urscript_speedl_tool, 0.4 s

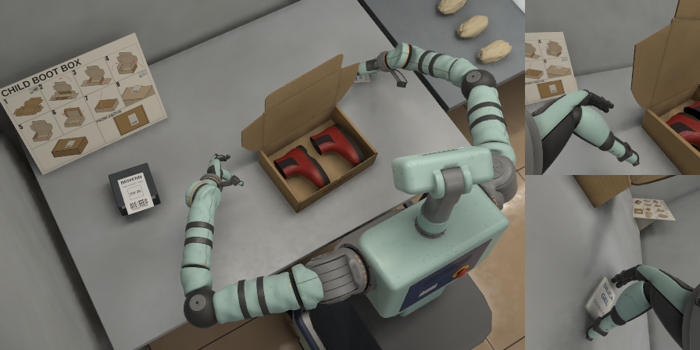R 382 1680 1153, -6 93 37, -100 -3 -9, 80, tips 12 -7 104, 18 85 105, 3 85 105. L -33 1553 734, 61 74 27, 46 -6 -88, 81, tips 12 8 104, 18 -85 106, 3 -86 106. Base. Camera 1696, 3 91 42, 100 -3 0

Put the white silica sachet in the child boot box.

speedl(in_tool([0.005, 0.001, 0.009, 0.00, 0.00, 0.00]), a=5) # right
rq_move(6) # right
set_thumb([0.000, 0.004, 0.000]) # right
set_index([0.000, -0.004, 0.000]) # right
set_middle([0.000, -0.005, 0.000]) # right
speedl(in_tool([0.000, 0.000, 0.000, 0.00, 0.00, 0.00]), a=5) # left
rq_move(1) # left
set_thumb([0.000, 0.000, 0.000]) # left
set_index([0.000, 0.000, 0.000]) # left
set_middle([0.000, 0.000, 0.000]) # left
set_base([0.000, 0.000, 0.000])
